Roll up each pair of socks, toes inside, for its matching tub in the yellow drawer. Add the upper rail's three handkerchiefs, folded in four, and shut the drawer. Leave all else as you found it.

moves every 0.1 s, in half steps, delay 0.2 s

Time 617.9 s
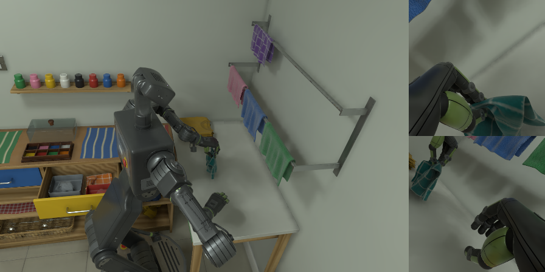C537 R539775487532579553541438567030t515525624i521569625m504569625r488570622l472571609e529708385 L537763561537593510409538482001t513471624i523457623m505454625r488453622l472437609e452724616

L501502507501476494500
L499502506501480494500
L498500504500486496500l500501500
L499498502499492497500
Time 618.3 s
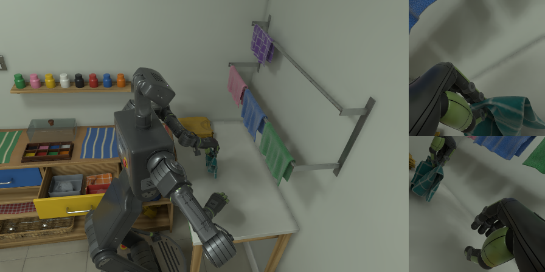C537 R539775487532579553541438567030t515525624i521569625m504569625r488570622l472571609e529708385 L538764563539591517416542465001t513471624i523457623m505454625r488453622l473439609e456730612

Ll500501500
L497498501l500501500
Ll500501500
Ll500502500
hold
B498500504
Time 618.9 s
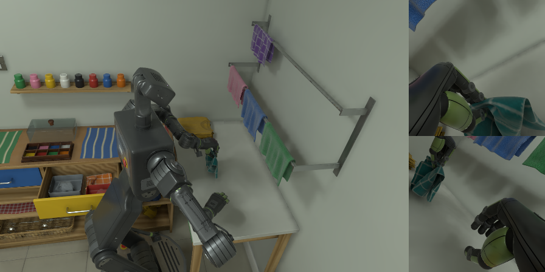C537 R539775486532579553541438567030t515525624i521569625m504569625r488570622l472571609e529708385 L538764564540590518419544461001t513471624i523457623m505454625r488453622l472440609e457732610

Ll501502500 B495499513
B491497525
B487496536
Ll500501499 B483495546
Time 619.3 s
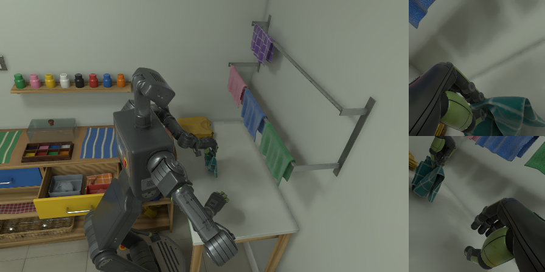C537 R538775488531579554539438568030t515525624i521569625m504569625r488570622l472571609e530708386 L535764565539590519420544459001t513471624i523457623m505454625r488453622l472442609e455732610

B480494554
B478493562
B476493568
B474492573
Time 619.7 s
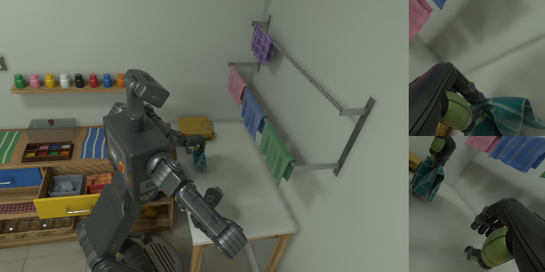C537 R532775495522579558529438573030t515525624i521569625m504569625r488570622l472571609e538708392 L518764571536590525427544448001t513471624i523457623m505454625r488452622l473444609e434732605

B472491576
B471491578
B472491578
B473491576
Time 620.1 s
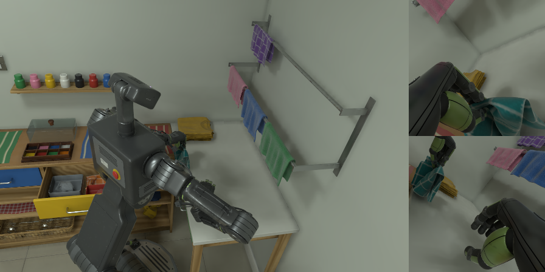C537 R520775505509579561512438578030t515525624i521569625m504569625r488570622l472571609e549708406 L490764576529590532441544432001t513471624i523457623m505453625r488452622l473444608e401732590

B474491573
B475492568
B478493562
B481494554
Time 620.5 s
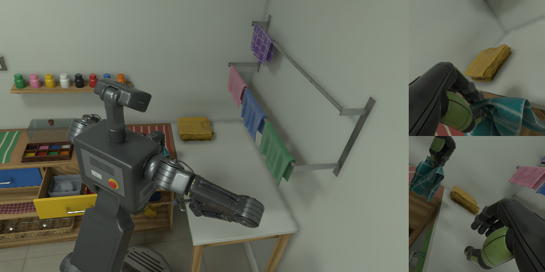C537 R507775512495579562494438578030t515525624i521569625m504569625r488570622l472571609e558708422 L461764574521590538457544421001t513471624i523457623m505453625r488452622l473444608e371732567

B484495545
B487497535
B491498525
Lt504480494 B495499514
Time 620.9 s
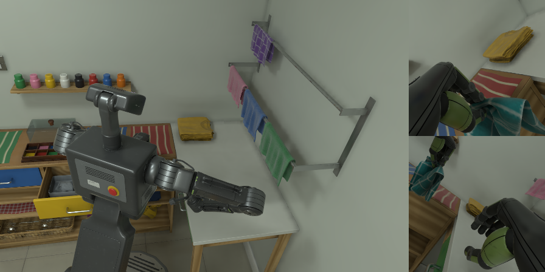C537 R497775515485579560482438576030t515525624i521569625m504569625r488570622l472571609e562708435 L442764569515590541470544415001t513471624i523457623m505453625r488452622l473444608e353732547

hold
hold
hold
hold
